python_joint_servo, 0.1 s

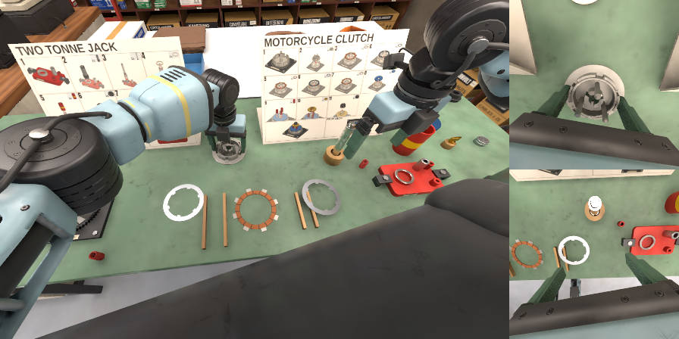R joints 139 77 -97 131 -80 96 -126, 376 -341 178, -1 0 -100, 0 -100 0, 110. L joints 117 -11 -105 42 97 -78 31, 601 -58 18, 0 1 -100, -38 -93 -1, 84. Torso joints 342. Base. Camera 203 -21 480, 53 -17 -83, -30 -95 0
right.servo_j([2.430, 1.350, -1.688, 2.282, -1.391, 1.669, -2.205])
right.gripper.move(0.110)
left.servo_j([2.038, -0.192, -1.827, 0.730, 1.685, -1.357, 0.532])
left.gripper.move(0.084)
torso.move(0.342)
base.move(0.000, 0.000, 0.000)

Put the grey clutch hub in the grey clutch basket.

right.servo_j([2.431, 1.350, -1.688, 2.284, -1.390, 1.669, -2.204])
left.servo_j([2.091, -0.138, -1.797, 0.825, 1.690, -1.395, 0.577])
left.gripper.move(0.070)
